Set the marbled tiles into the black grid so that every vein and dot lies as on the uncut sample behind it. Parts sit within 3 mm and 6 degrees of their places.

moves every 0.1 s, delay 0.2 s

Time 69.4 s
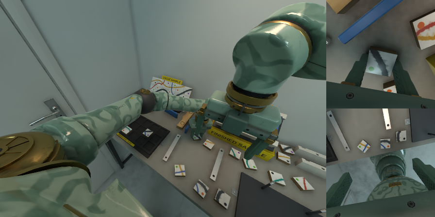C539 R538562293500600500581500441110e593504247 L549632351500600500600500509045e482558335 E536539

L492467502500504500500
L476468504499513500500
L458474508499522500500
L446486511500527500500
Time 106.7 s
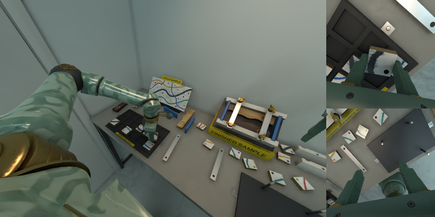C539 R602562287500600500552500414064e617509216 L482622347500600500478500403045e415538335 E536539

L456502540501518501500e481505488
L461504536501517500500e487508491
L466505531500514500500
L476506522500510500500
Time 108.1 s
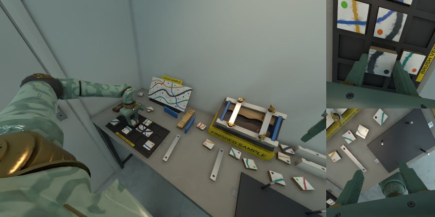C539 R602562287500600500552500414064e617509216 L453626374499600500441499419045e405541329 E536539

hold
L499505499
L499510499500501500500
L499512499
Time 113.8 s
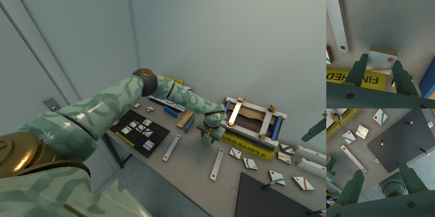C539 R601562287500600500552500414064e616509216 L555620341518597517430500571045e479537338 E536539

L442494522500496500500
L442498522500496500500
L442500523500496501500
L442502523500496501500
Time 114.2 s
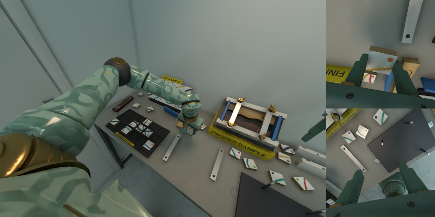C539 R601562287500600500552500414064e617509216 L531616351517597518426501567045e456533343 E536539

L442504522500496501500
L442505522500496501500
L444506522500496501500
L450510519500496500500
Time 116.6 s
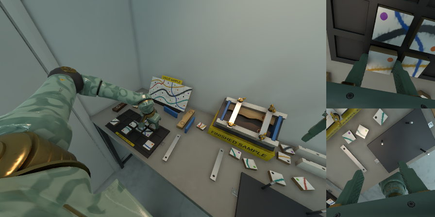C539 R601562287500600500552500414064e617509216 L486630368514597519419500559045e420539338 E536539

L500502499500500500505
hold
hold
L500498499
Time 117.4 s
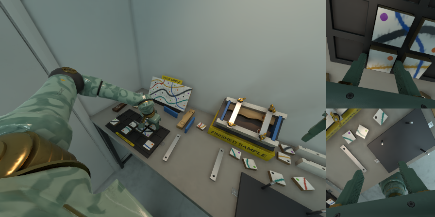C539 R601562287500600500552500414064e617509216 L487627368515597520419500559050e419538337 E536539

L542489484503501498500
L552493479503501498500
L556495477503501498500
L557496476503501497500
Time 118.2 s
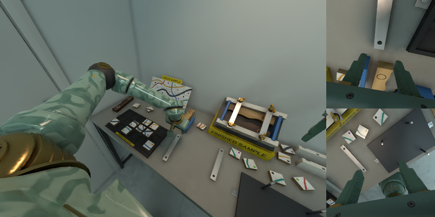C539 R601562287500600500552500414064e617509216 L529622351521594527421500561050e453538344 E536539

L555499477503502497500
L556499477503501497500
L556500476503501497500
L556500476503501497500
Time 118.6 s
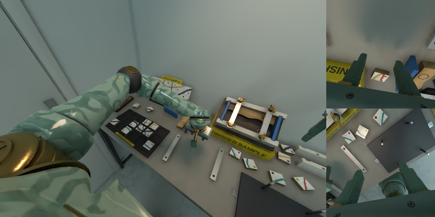C539 R601562287500600500552500414064e617509216 L554621340525592531422500563050e477540339 E536539

L555501477503501497500
L554501478503501497500
L550503480503501497500
L542504483503501498500
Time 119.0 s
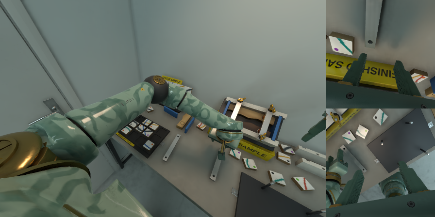C539 R601562287500600500552500414064e616509216 L579622330529589534423500564050e498545327 E536539

L529506488502501498500
L517506493
L507504498
hold
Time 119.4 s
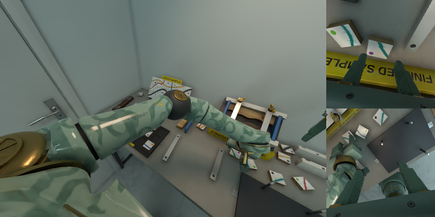C539 R601562287500600500552500414064e616509216 L592624324531588536423500564050e508549318 E536539

hold
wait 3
L499500501
hold
hold
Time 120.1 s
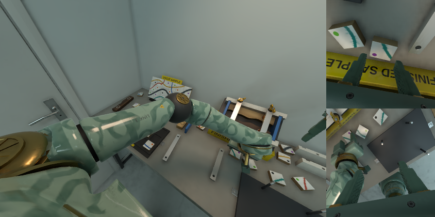C539 R601562287500600500552500414064e616509216 L593625324531588537424500564050e510550316 E536539

hold
L500506500500501500500
L500512500500502500500
L499513499
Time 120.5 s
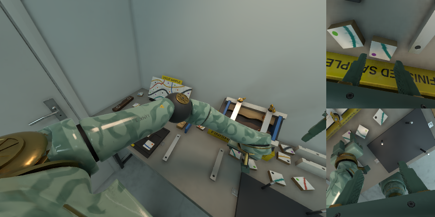C539 R601562287500600500552500414064e617509216 L593626324531588536424500565050e510551316 E536539

L499511499
L500507499
L500503500500500500486
hold
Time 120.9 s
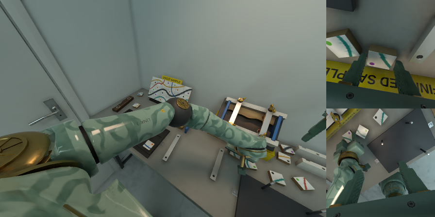C539 R601562287500600500552500414064e617509216 L593631324532588536425500566050e510554314 E536539

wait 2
L499498500500500500490
L499491500
L498483500
L486482503500496500500
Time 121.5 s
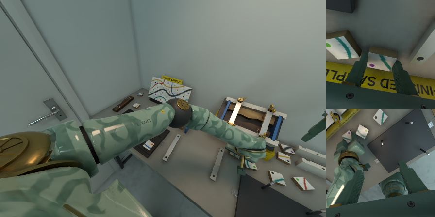C539 R601562287500600500552500414064e616509216 L593631324532588536425500566045e510553315 E536539

L471484508501491500500
L454488515500487500500e473482528
L442491518500483501500e466485530
L437494519500481501500
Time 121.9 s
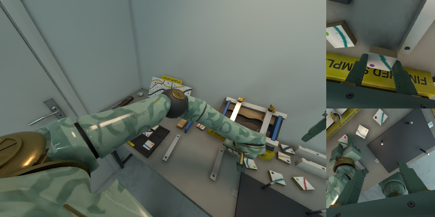C539 R601562287500600500552500414064e616509216 L587624326530587539421500561045e506547320 E536539

L436496519500481501500
L436497519500481501500
L436497519500481501500
L435498519500480501500
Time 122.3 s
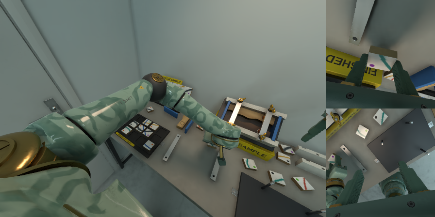C539 R602562287500600500552500414064e617509216 L560621334519588545407501538045e490541333 E536539

L435499519500480501500
L436499519500481501500
L435499518500481501500e453498509
L435500518500481501500
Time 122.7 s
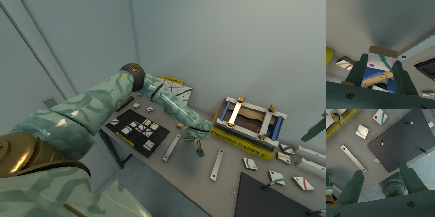C539 R602562287500600500552500414064e617509216 L529620344504588548400501506045e467536342 E536539

L435500518501481501500
L435500518501480501500
L435500517500480501500
L435500517500481501500
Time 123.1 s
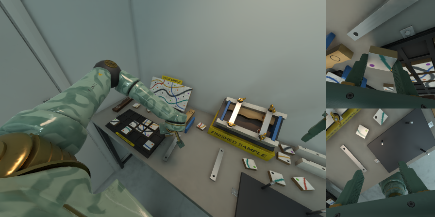C539 R602562287500600500552500414064e617509216 L501620352490588547402500478045e444535343 E536539

L435500517500481501500
L435501517500481501500
L436502517500481501500e450509479
L437502517501481501500e453513476
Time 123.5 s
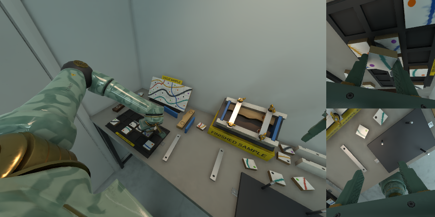C539 R602562287500600500552500414064e617509216 L473620360477588541413500451045e421536338 E536539

L437503516501481501500e456515473
L443504514501483500500
L451505512500486500500
L465506508500490501500
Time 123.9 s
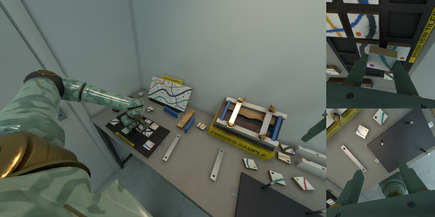C539 R602562287500600500552500414064e617509216 L449621366467588534428500431045e405540329 E536539

L479506505500493501500
L491504502
hold
L500499500
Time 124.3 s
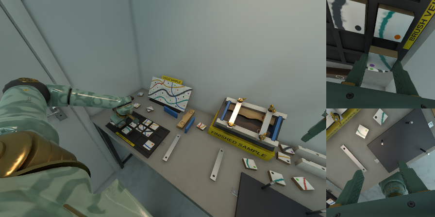C539 R602562287500600500552500414064e617509216 L432625370461588528441499419045e398543323 E536539

hold
L500500500
L501504500
L502509499500501500500
L501511499
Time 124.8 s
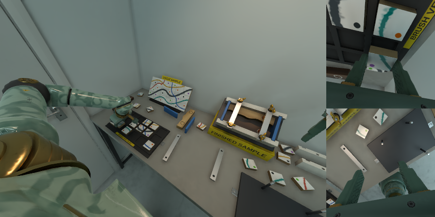C539 R602562287500600500552500414064e617509216 L432625370461588528441499420045e398543324 E536539

L500511499
L500508500
L500504500501500500510
L500501499501500500505
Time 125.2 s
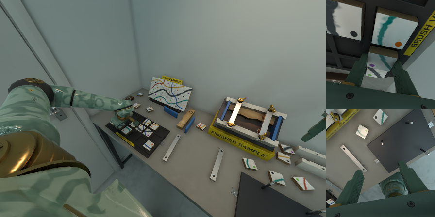C539 R602562287500600500552500414064e617509216 L432629370461588528440499420045e400543325 E536539

hold
L500500500
R501499500500501500500 L500498500
R505500502500507500500 L500490500
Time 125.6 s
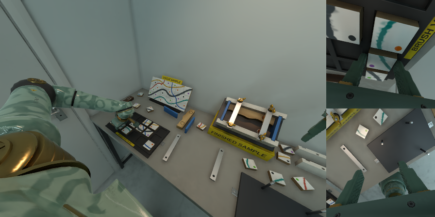C539 R602562287500600500552500414064e617509216 L433631370461587529440500420050e400544325 E536539

R511501504500515500500 L500483499499500499500
R519506507500524500500 L500485499497500497500
R526513510500532500500 L501490499496500494514
R529526511500535500500 L502494499494500491500
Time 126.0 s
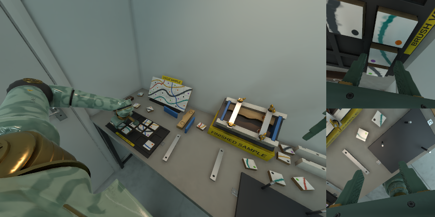C539 R604562288500600500541500409064e617509217 L433627370462588529440500420050e399543324 E536539

R528537510500534500500 L503496499493500489500
R523545509500528500500 L503499498492500489500
R518550507501522499500 L503499497492500489500
R513554505501517499500 L502499498492500489500
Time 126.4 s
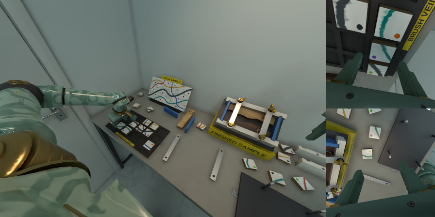C539 R617576292499600500487499401064e619520221 L434624370475595519440501420064e394543319 E536539

R510555504501512500500 L502499498492500489500
R506555503500508500500 L502500498492500490500
R505555502500505500500 L502500498493500491500
R503550501501503500500 L501500498496500494500
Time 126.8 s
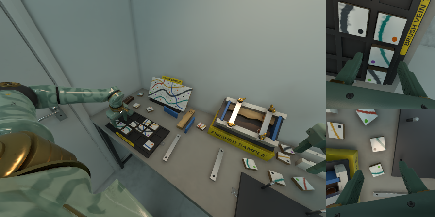C539 R623600295500600500464500407064e620533224 L435624369491599507440501420064e392543317 E536539

R501543500501502500500 L501500499498500496500
R500530500
R500519500 L500499499499500499500
R499510500
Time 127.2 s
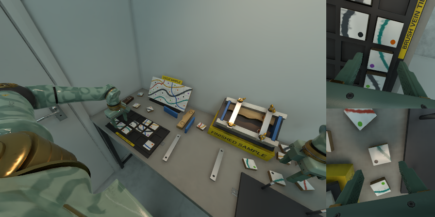C539 R624619295499600500460500409064e620542226 L435624368500600501440501420064e391543317 E536539

hold
hold
R500499499
hold
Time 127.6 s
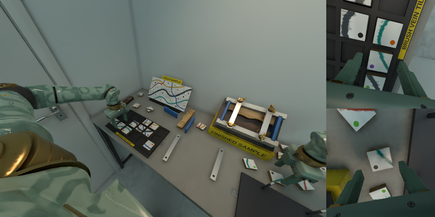C539 R624625295500600500460500408064e619545227 L435624368501600500440501420064e391543317 E536539

hold
hold
L500500499
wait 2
R503506498
R505512497500499499500
R504514498
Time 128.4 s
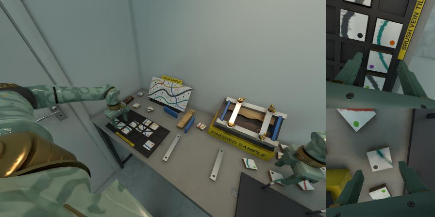C539 R625625295500600500460500408064e620546227 L435624368500600500440501420064e391543317 E536539

R501513499
R499512499
R500510500
R500507500
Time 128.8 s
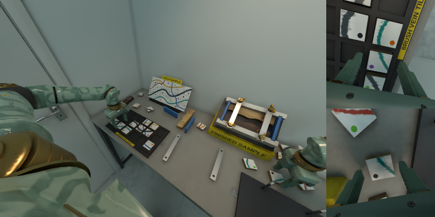C539 R625632294501600500461500408064e619549227 L435624368500600500440501420064e391543317 E536539

R500504500500500500472
hold
hold
hold
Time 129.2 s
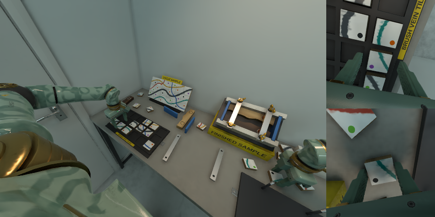C539 R625634294501600500461500408045e618551228 L435624368500600500440501420064e391543317 E536539

R500498499500500500490 L501499499
R500490499500500500490 L506493495
R500481499 L513486490
R499473499 L525485482500500501500
R498464498 L536488474
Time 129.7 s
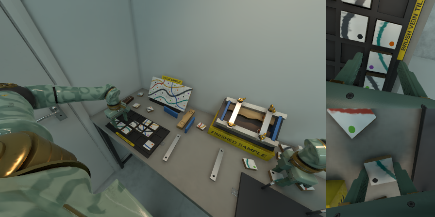C539 R626632294501600500461500408045e619549227 L437623367500600500440501420064e391543316 E536539

R496453494 L544491469
R492447488 L549494467
R486453481 L550496465
R483466476 L550497464e529492526
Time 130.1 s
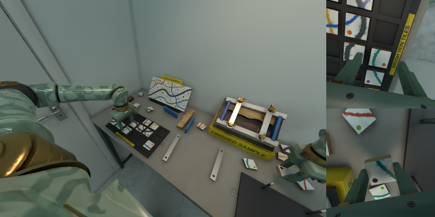C539 R624613292501600500460501408045e622537221 L454617355499600501440500420064e395542321 E536539

R484481478 L550498465
R488493483 L551499466
R494499491 L551501465
R498499497 L550502466
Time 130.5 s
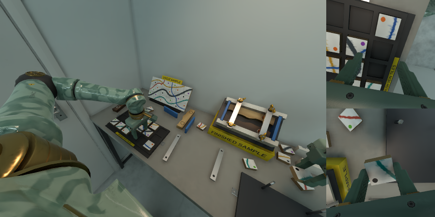C539 R617600284501600500460501408045e624531213 L476616340499600501440500420064e411539333 E536539

L545504469
L538506473
L527508481
L516509489
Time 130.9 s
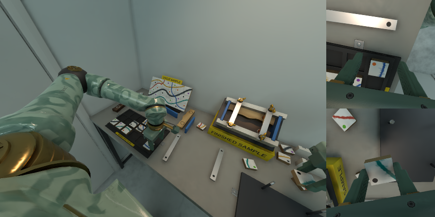C539 R616600282500600500460500408045e624531212 L497617325499600501440500420064e433540342 E536539

L507505496
hold
L500500499
hold
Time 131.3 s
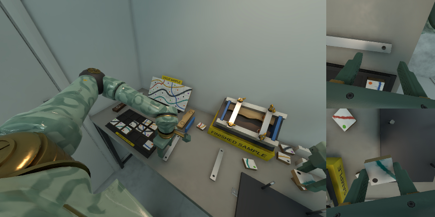C539 R616600282500600500460500408045e624531212 L503620321500600500440500420064e438542343 E536539

hold
B499504500
B497511500
B495520500
B494527500
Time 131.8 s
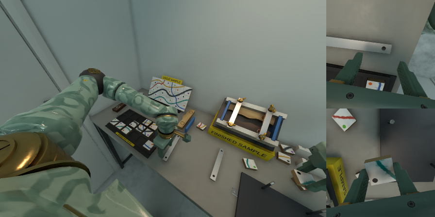C539 R616601282500600500460500408045e623531212 L503620321500600500440500420064e438542343 E536539

B492533500
B490539499
B490544499
B489547499
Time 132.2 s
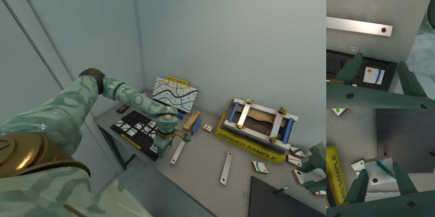C539 R616600282500600500460500408045e624531212 L503620321500600500440500420064e438542343 E536539

B488548500
B488549500
B489548500
B489546499
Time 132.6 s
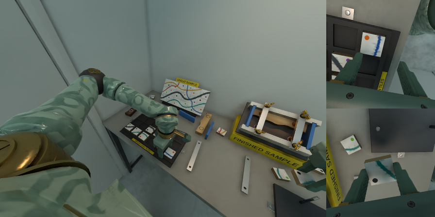C539 R616600282500600500460500408045e624531212 L503620321500600500440500420064e438542343 E536539

R500500500 B489542499
B491537500
B493531500
B494525500
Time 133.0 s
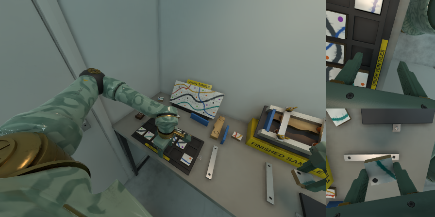C539 R616600282500600500460500408045e624531212 L503620321500600500440500420064e438542342 E536539

B495518500
B498510500
hold
hold
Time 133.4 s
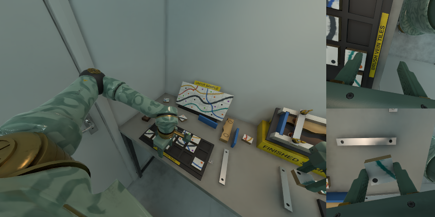C539 R617600282500600500460500408045e624531212 L503620321500600500440500420064e438542343 E536539

hold
hold
hold
hold
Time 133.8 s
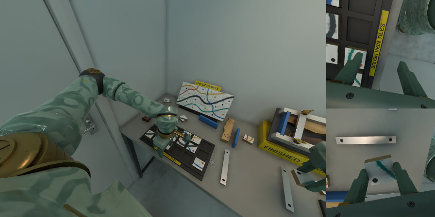C539 R616601282500600500460500408045e624531212 L503620321500600500440500420064e438542343 E536539

hold
E493502
E470507
E439514
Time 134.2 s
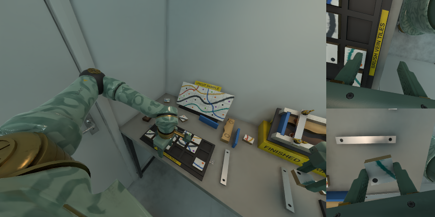C539 R616600282500600500460500408045e624531212 L503620321500600500440500420064e438542343 E535539

E411520
E400522
E410520
E439513
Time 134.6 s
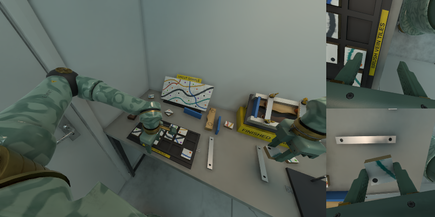C542 R603599306500600500481500402045e625530239 L484619320500600500458500409064e416541328 E523542

hold
hold
hold
hold
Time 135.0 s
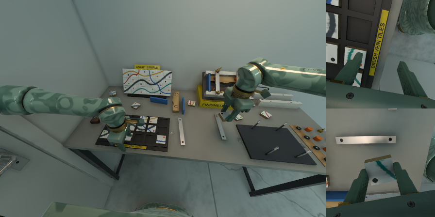C546 R574598336500600500513500401045e616529279 L456618312500600500489500401064e389540297 E505546

hold
hold
R489499499500501500500
R477499499500502500500
R463500499500503500500
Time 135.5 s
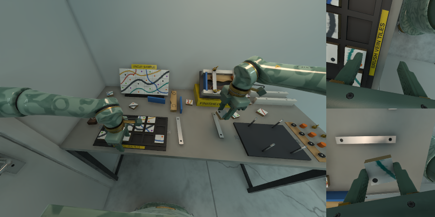C546 R572598336500600500513500401045e615529281 L456618311500600500490500401064e389540297 E505546

R452501499500504500500
R444502499500505500500
R440503499500505501500
R440505499500505501500
